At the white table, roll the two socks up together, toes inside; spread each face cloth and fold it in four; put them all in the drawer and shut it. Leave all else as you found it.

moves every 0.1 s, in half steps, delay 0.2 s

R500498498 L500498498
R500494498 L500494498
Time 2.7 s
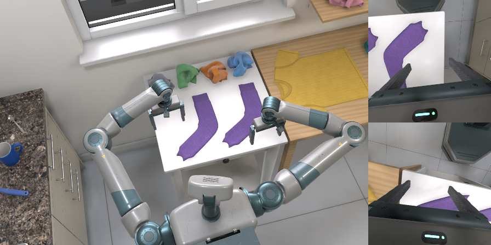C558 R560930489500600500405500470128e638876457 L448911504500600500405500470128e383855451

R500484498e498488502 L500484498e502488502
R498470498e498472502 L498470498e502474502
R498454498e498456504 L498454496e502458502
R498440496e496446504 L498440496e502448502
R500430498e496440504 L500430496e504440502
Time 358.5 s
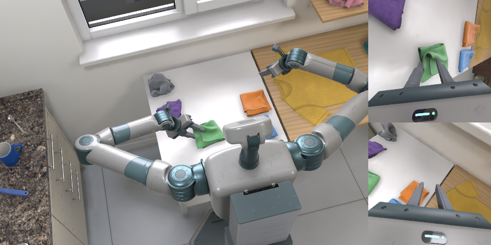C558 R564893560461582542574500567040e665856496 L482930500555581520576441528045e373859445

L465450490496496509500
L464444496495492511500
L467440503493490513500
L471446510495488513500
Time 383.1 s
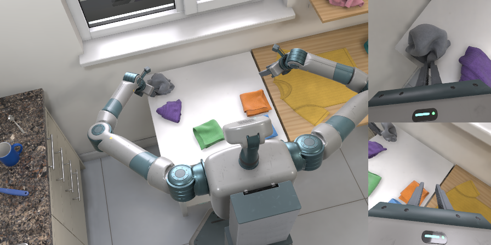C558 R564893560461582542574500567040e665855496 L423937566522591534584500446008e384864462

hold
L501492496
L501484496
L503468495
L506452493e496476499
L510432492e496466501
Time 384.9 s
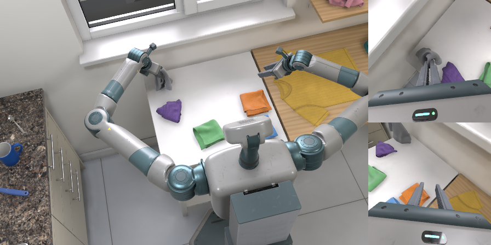C558 R561894560448575540562501579040e669857492 L436896568520591535587500451006e386845467

R483498494508480512500 L553418510500494500500
R483498494509478514500 L554418508498494500500
R481498494509478516500 L556420507498494502500e542448534
R479500493508476518500 L559420503498494502500
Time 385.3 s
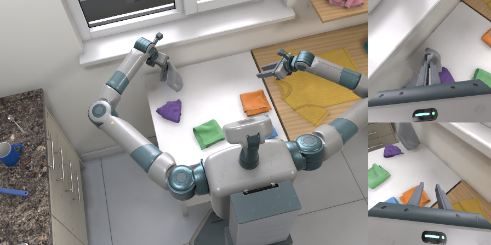C558 R559893559439570537553501585040e671858489 L445883570519591536589500454006e390838472

R477500493506476518500 L560424499498494502500
R477502493506476518500 L562426498498492502500
R475500492506476518500 L564428496
R473502492508476518500 L567430493498492500500
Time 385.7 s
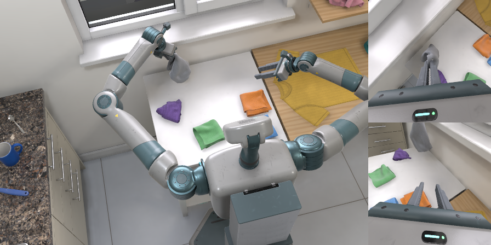C558 R555894559428562531541501591040e672860487 L455870571517592535590500457006e397830477

R469500491508474518500 L570434489498494500500
R467502491508474518500 L574440482498494502500
R465502490506474518500 L577448476495496503505
R465502490504474517500 L577454466
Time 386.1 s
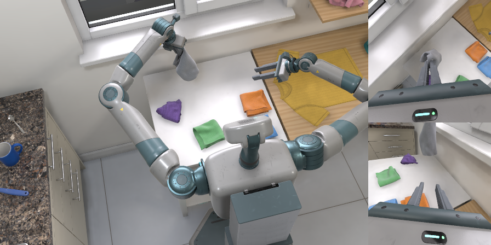C558 R551895558419554523527501596040e671864487 L466859570515593534592500460006e404822481

R464502488502476517500 L577460458493498503500
R462502487503478515500 L575466449493500503500
R464502488503480515500 L572472443493500503500
R467502491501482513500 L564478445494500501500
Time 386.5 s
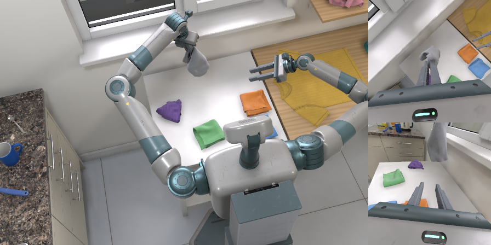C558 R546895556411545512513501599040e668870490 L479852565513594532592500461006e412816485

R473500492502484511500 L552484450496500501500
R479500493 L537490465
R485500495501494504500 L524494475
L512496484498500500500
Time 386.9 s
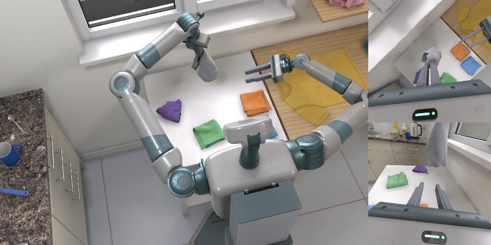C558 R541896555408538503503500600040e664876493 L489849557512595529592500462006e417811486

hold
hold
hold
hold
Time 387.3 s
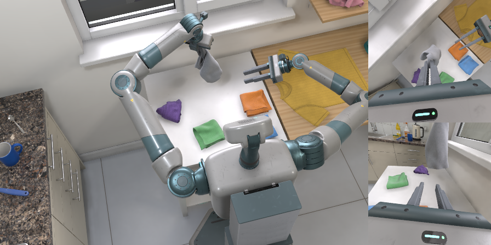C558 R540896555407537501501500600040e662877494 L491849555512595528592500461006e418810487

hold
hold
hold
hold
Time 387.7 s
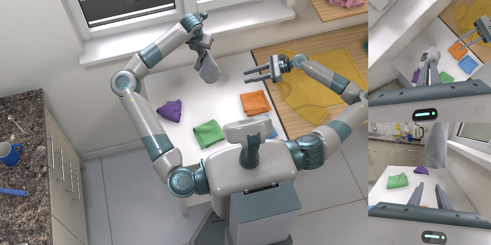C558 R540896555407537501501500600040e662877494 L491849555512595528592500461006e418810487

hold
hold
hold
hold
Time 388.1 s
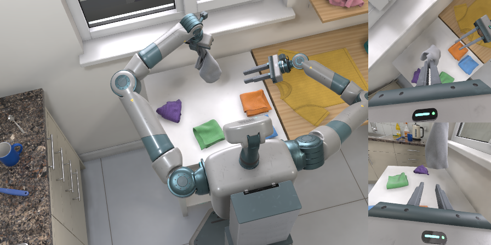C558 R540896555407537501501500600040e662877494 L491849555512595528592500461006e418810487

hold
hold
hold
hold
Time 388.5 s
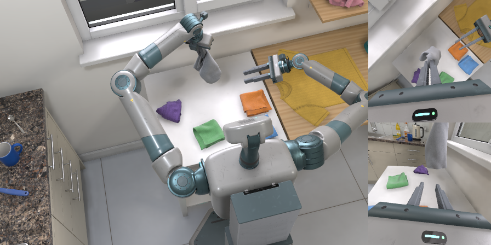C558 R540896555407537501501500600040e662877494 L491849555512595528592500461006e418810487

hold
hold
hold
hold
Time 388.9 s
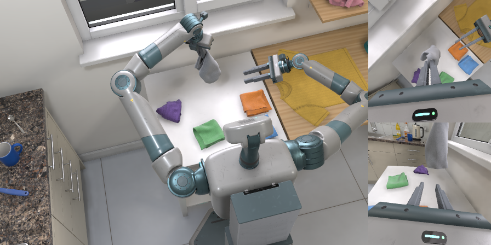C558 R540896555407537501501500600040e662877494 L491849555512595528592500461006e418810487

hold
hold
hold
hold
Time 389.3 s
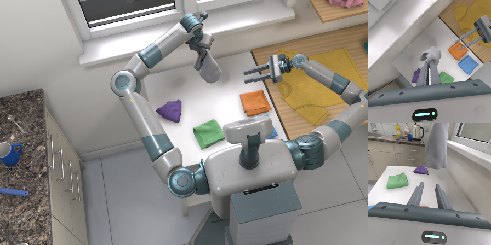C558 R540896555407537501501500600040e662877494 L491849555512595528592500461006e418810487

hold
hold
hold
hold
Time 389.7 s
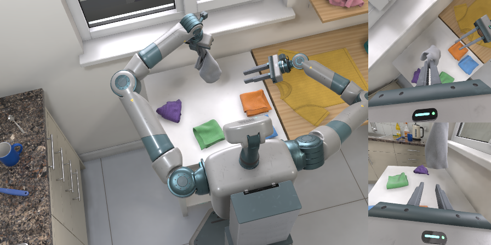C558 R540896555407537501501500600040e662877494 L491849555512595528592500461006e418810487

hold
hold
hold
hold
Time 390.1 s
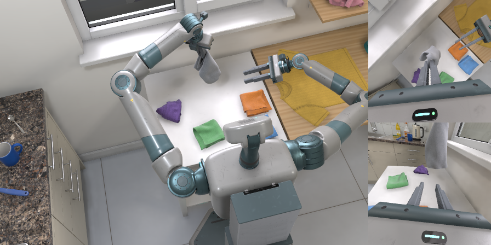C558 R540896555407537501501500600040e662877494 L491849555512595528592500461006e418810487

hold
hold
hold
hold
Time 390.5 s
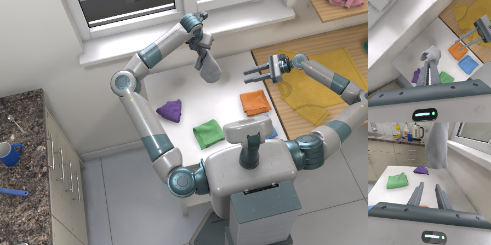C558 R540896555407537501501500600040e662877494 L491849555512595528592500461006e418810487

hold
hold
hold
hold
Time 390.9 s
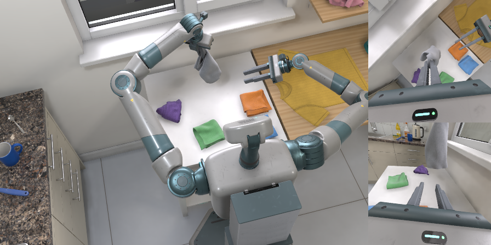C558 R540896555407537501501500600040e662877494 L491849555512595528592500461006e418810487

hold
L497430497
L497394497
L498494498
L501628494e473566510
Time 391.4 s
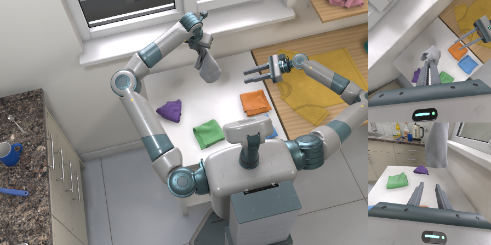C558 R539896555407537501502500600040e662877494 L491845555512595528592500461006e418810487

L496570499
L494430499
L499448496
L505586489
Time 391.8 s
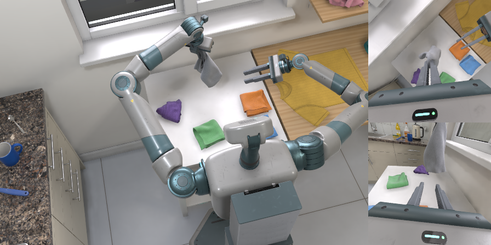C558 R539896555407537501502500600040e662878494 L491852555512595528592500461006e417812487

L502616492
L496528499
L496446499
L502444492
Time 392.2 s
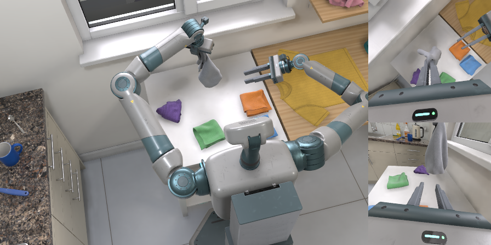C558 R540896555407537501502500600040e662878493 L491856555512595528592500461006e417814487

L502476492
hold
hold
hold
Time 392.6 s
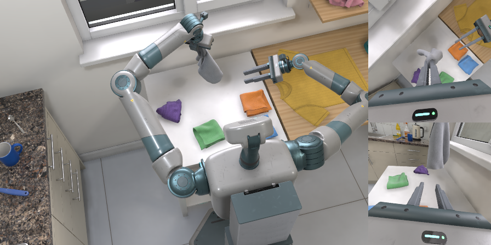C558 R540896555407537501502500600040e662878494 L492849554512595528592500461006e418810487

hold
hold
hold
hold
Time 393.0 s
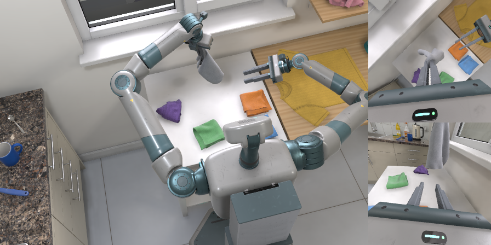C558 R539896555407537501501500600040e662878494 L491849555512595528592500461006e418810487

hold
hold
hold
hold
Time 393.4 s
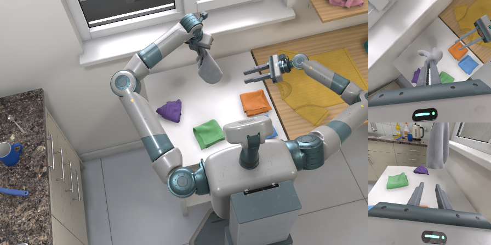C558 R540896555407537501502500600040e662878494 L491849555512595528592500461006e418810487

hold
hold
hold
hold
